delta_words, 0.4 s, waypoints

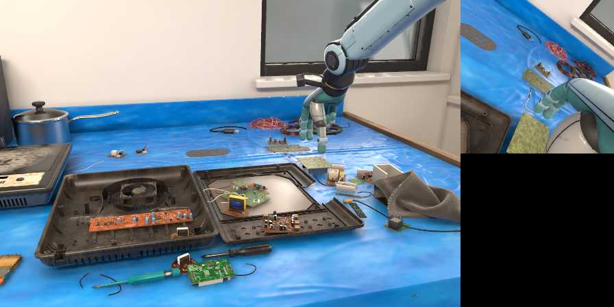R 222 305 1024, 0 100 -1, -14 1 99, 103, tips 18 -5 148, 28 116 149, 7 116 149, -12 48 79, -26 47 71. Camera 405, 0 32 95, 100 0 0

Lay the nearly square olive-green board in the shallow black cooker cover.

R right 16 down 26 away 43 tipaway 1 ccw 2 close 1i500499500m500500500r500500500l500500500
